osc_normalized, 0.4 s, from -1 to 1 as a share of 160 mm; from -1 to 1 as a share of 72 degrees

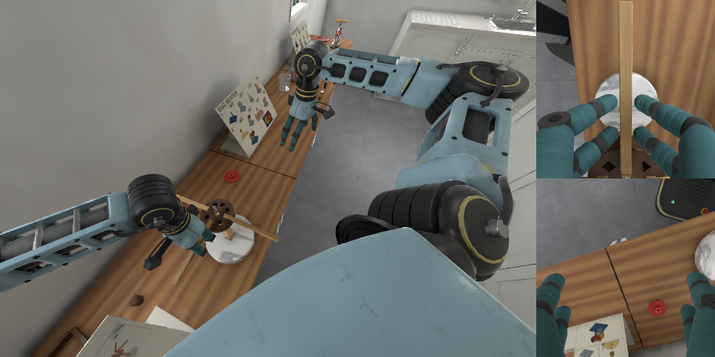R 443 -391 339, -1 0 -100, -26 97 1, 112, tips 18 -66 131, 19 67 131, -19 66 131, -19 -66 131. L 332 34 260, -1 1 -100, 85 53 0, 15, tips 19 16 130, 19 -16 131, -19 -15 131, -19 16 131. Base. Camera 114 -43 739, 48 -33 -81, -56 -83 0

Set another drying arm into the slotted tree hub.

[0.000, 0.000, 0.000, 0.000, 0.000, 0.000, -1.00, 0.000, 0.000, 0.000, 0.000, 0.000, 0.000, 0.000, 0.000, 0.000, 0.000, 0.000, 0.000, 0.002, -0.003, 0.035, 0.000, 0.000, 0.000, 0.66, 0.000, 0.007, 0.001, 0.000, -0.008, 0.000, 0.000, -0.010, 0.002, 0.000, 0.010, 0.000, 0.000, 0.000, 0.000]
